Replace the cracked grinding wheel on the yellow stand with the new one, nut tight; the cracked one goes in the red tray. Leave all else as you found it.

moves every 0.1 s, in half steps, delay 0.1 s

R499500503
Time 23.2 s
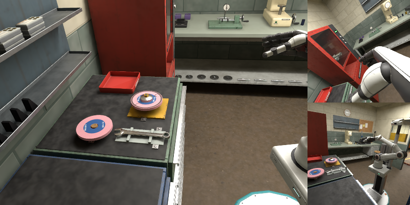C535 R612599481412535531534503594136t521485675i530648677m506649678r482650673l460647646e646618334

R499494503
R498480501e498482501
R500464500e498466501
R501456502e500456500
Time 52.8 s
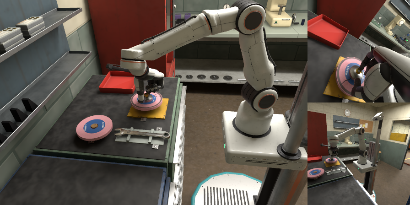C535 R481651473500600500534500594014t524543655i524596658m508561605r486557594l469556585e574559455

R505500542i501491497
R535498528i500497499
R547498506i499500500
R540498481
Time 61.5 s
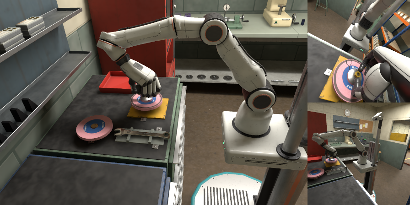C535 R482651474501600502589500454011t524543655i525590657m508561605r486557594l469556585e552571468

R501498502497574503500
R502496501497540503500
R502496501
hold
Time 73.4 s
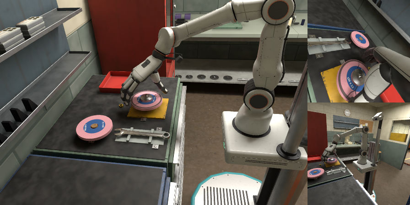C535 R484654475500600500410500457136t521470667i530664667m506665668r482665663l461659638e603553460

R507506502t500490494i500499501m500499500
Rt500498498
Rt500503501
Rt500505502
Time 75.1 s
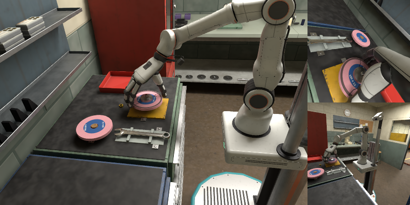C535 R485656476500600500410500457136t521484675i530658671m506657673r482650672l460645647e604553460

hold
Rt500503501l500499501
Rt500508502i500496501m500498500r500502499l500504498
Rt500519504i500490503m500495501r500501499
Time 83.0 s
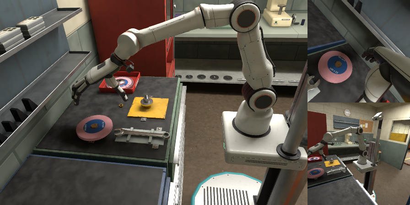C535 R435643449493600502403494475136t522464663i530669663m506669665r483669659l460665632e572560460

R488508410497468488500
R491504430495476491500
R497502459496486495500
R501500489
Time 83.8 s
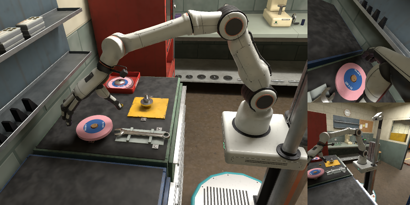C535 R433645433500600501410501457136t522464663i530669663m506669665r483669659l460665632e563564457

R496518501t500505503i500495504m500495504r500495504l500497503
R490540501
R489548499i500495504m500495504r499495504l500496504
R496538499t500502501
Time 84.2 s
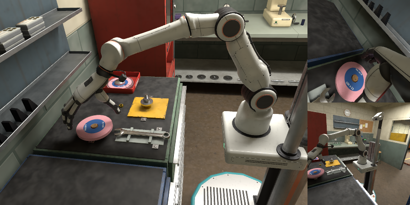C535 R431652433501600500410501457136t521468666i530664667m506664669r483664663l460662635e560566457

R502528501
R507522502t500501501
R508516506t500501500i500498501m500499500
R510510506i500499500m500500499
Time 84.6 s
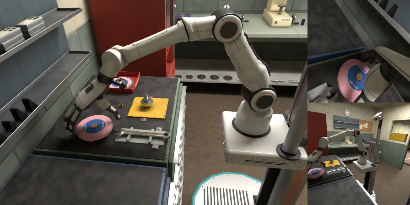C535 R431658433500600501410501457136t521470667i530662668m506663670r482663664l460661636e559566457

R509506504
R505500503i500501500m500501500
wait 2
Rt500501501i500497502m500497502r500497502l500497502
Rt500504503i500494504m500494504r500495503l500495504
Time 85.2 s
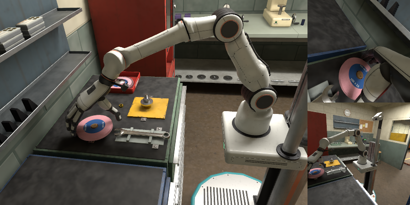C535 R432659434500600500410500457136t521471667i530662668m506663669r482663664l460661636e560566457

Rr500495503
Rm500495503r500496503l500496503
Ri500500499m500500499r500496503l500495503
Rt500501501i500500499r500496503l500495503
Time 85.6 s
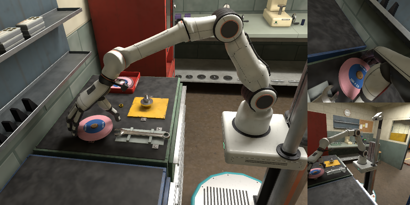C535 R432659434500600500410500457136t521475670i530658672m506658673r482657668l460655641e560566457

Rt500504502r500495503l500495503
Rt500504503i500501500r500494503l500495504
Rt500504503r500494502
Rt500504502r500499500l500497502
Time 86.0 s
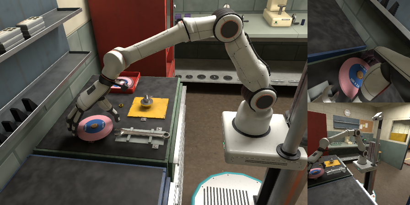C535 R432659434500600500410500457136t521478672i530660670m506660672r482652672l460648645e560566457

Rt500506503l500497502
Rt500505502l500498501
Rt500505502
Rt500505502
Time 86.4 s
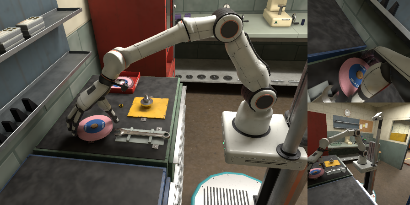C535 R432659434500600500410500457136t521484675i530660670m506659672r482652672l460644647e560566457

Rt500503501l500501500
Rt500505501
R502498501t500503501i500498501m500501500r501502499l500502499
Rt500511503i500493503m500498501l500507496
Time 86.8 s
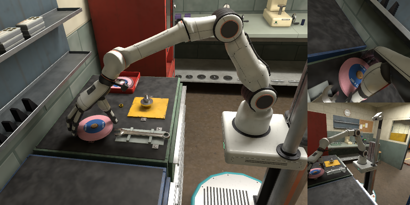C535 R432659434500600500410500457136t522489677i530660670m506659672r482652672l460644647e560566457

Rt500522504i499488504m500494501
Rt500532505i499484505m500492502r500499500
Rr500498500
Rm500492502r500497501l500501499
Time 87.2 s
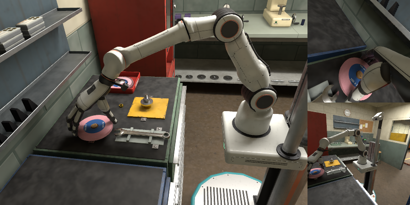C535 R432659434501600501410501457136t522492677i530658671m505659672r483653671l460650644e560566457

Ri499484505r500496501
Rr500497501
Rt500530504
R502498501
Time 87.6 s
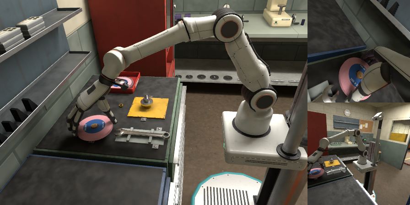C535 R432659434501600501410501457136t522492677i530658671m505659672r482653671l461647646e560566457

R502488501
R502476501
R502458501
R502446501
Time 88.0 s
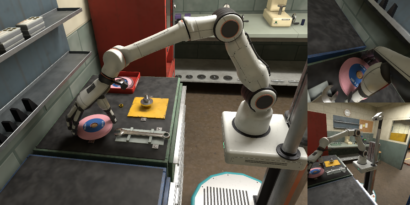C535 R432655434501600500410501457136t522493678i530658671m505659672r482653671l461647646e561565457

R508432506
R516430512
R538446531
R561470548
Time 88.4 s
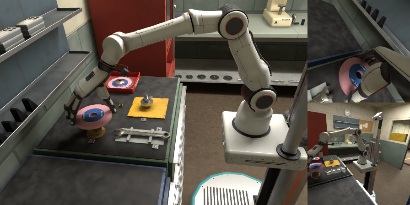C535 R436643437500600501410500457136t522493678i530658671m505659672r482653671l461647646e567562458

R574486557t499528503m501491501
R577492560
R577498560
R577498560
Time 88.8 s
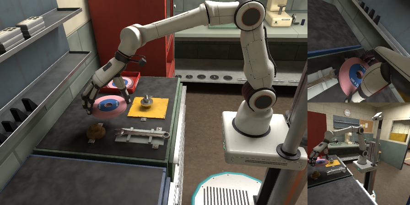C535 R452641449499600500409499458136t522493678i530658671m505659672r482653671l461647646e582556461

R577498560
R576498558
R574502558
R572502557
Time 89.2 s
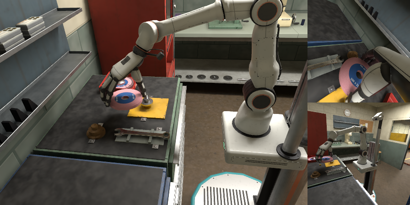C535 R468642462499600500409499458136t522493678i530658671m506659672r482653671l461647646e596554461

R568504552
R563504549
R558504544
R547504537
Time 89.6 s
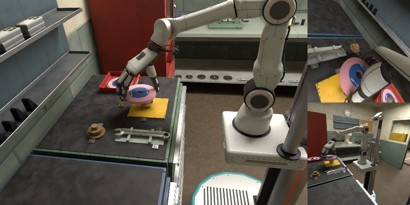C535 R482643473499600500409499458136t521493678i530658671m506659672r482653671l461647646e606553459

R529502521
hold
hold
hold
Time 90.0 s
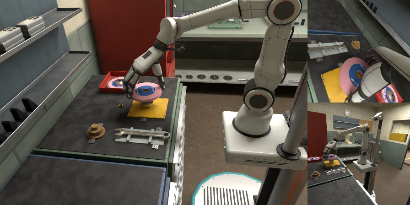C535 R485643475500600500409500457136t521493678i530658671m506659672r482653671l461647646e607553458

hold
hold
R505506503
R505520503
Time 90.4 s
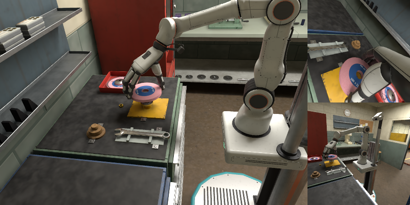C535 R485644476500600500410500457136t521493678i530658671m506659672r482653671l461647646e607553459

R505526503
R502524501
R502518501
R502514499
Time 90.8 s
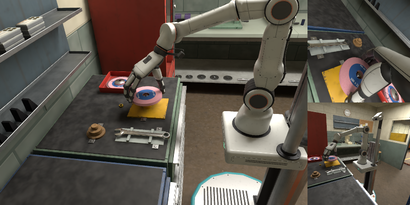C535 R486650476501600500410501457136t521493678i530658671m506659672r482653671l461647646e605553459

R502510499
R502506501501500502500
R502502501
Rt498527504r501496501
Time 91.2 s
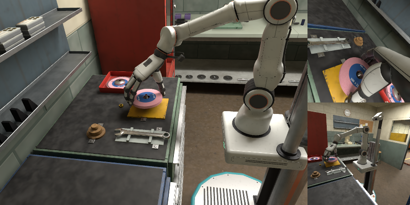C535 R486653476500600500410500457136t522493678i530658671m506659672r482653671l461647646e605553459

hold
hold
R501502502
R501508502
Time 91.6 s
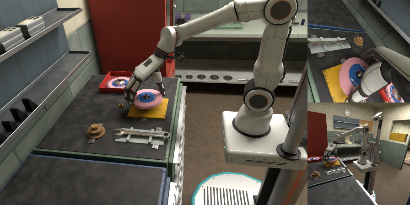C535 R486653476500600500410500457136t521492677i530658671m506659672r483653671l461647646e605553459

R501512502
R501510502
R501504502
hold
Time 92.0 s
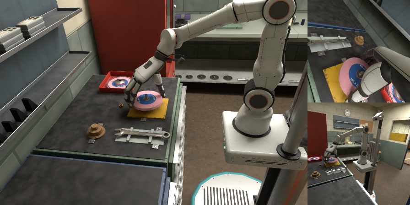C535 R486655476500600500410500457136t521492677i531658672m506659672r483653671l461647646e604553460

hold
R500504500t500514503i499493503m500496501r500498501l499502499
R498502501t499500500i500500501m500500501r500500501l500501500
R498494501t500499500i500501499m500501499r500501499
R500486500i500502498m500502498r500502498l500501500
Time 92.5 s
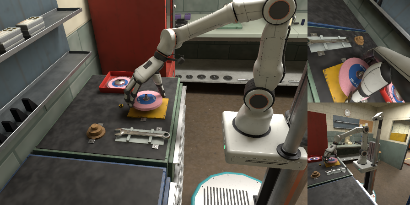C535 R485655476500600500410500457136t521489677i531659672m506659672r483653671l461648645e604553460

R502466499t499500500i500503497m500503497r500503498l500502499
R504450501t500499500i500504498m500504498r500504498l500502498
R504446501t500487493i500508494m500508494r500509495l500511492
R504452501t498481490m500508494r500508495
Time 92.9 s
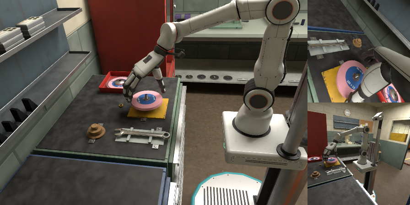C535 R486646476499600500409500458136t521486675i531664668m506664668r483659668l462650644e607553458

R502472501t499484491i499503497m500504497
Rt500492495i499499501m500499501l499505496
Rt502498499i499496503m500497503
R502500499m500496503
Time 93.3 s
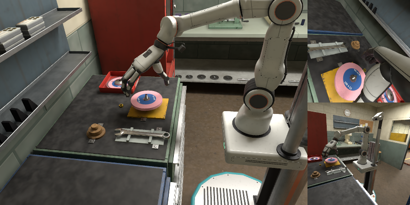C535 R486642476500600500409500457136t521470667i530666666m506667666r483664664l461658638e608553458

R502498499m500497503
hold
Ri500499501m500497501
Rt500503503i498496504m499476503r499489503l499501499
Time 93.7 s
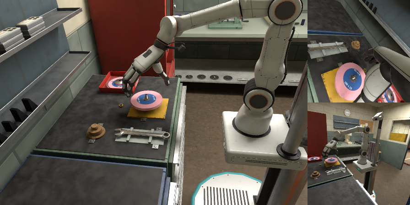C535 R486642476500600500409500457136t522470667i530663668m506664669r483664664l461658638e608553458

Rt500508506i494490507m500427486r499444501l501472513
Rt503513508i493484508m502409453r502403465l506423505
Rt501513506i495488505m503436442r503417437l509403465
Rt499507503m502474460r504459436l507436435
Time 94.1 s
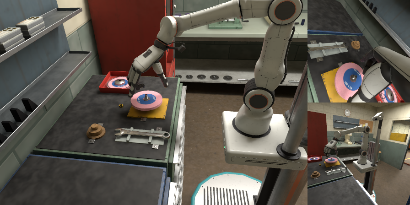C535 R486642476500600500409500458105t523482675i523649676m508569626r484566630l466576639e608553458

Rm501494485l504479450
Rt499500500m501497491l500499478
Rr500500497l501500494
R493498512501508502500t500509501i500495501r500500497l501501496
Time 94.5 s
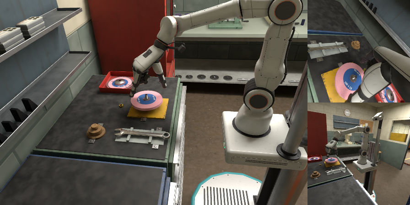C535 R486642476500600500409500458099t521484675i522648676m509562606r486557596l469555587e608553458

R478498533502520506500t500511501i499490501
R468498548501530510500t500511501i500489501
R463498556501534512500t500511500i500488500
R465498555503534512500t500512500i500487500
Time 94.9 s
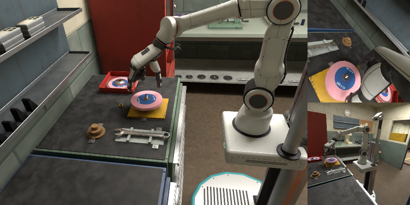C535 R479642485495600501403495477078t522499677i522634678m509562605r486557594l470556585e607553459

R465498553501536512500t500512500i500487500
R463498554501536510500t500512500i500487500
R463500556500534508500t500511500i500487498
R462502556500534506500t500510499i500487491
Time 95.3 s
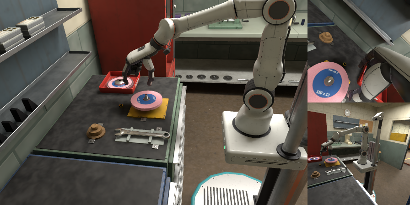C535 R470642497489599502401489503053t522514677i522616677m509562605r486557594l470556585e603553460

R463506554497534505500t500509495i500494496
R463506554497534503500t500506494
R463506554498534501500t500504501i500494498m500500498r500500498l500500498
R462506552497534497500t500496504i500498496m500501500r501500500l500500499
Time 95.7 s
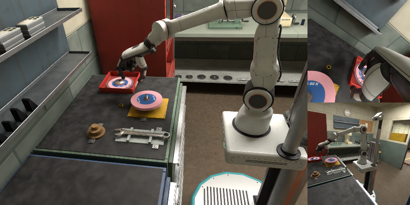C535 R462644509489599501405489529040t522524673i522608672m509562605r486557593l470556584e594554464

R464508551496532495500t500499500m500500501r500500501
R464510551496532495500t500502494r500500501l500500501
R462510552496532493500t500506497i500497499m500500499
R464512551497530490500t500499501i500501500m499500500
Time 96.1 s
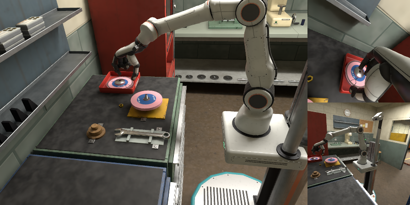C535 R454647520495600498414496552038t522525671i522607669m509562605r486557594l469556584e581557470

R464514551497530488500t500500496m499500500l501500500
R464514549496530486500m500500501
R465514547496530486500t499501496
R475510536499522488500
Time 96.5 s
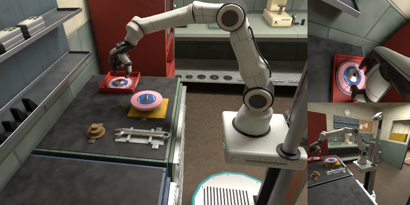C535 R446650530504600493428507569038t522525668i522608669m509562606r486557594l470556584e566564476

R490504517500510494500
hold
hold
hold
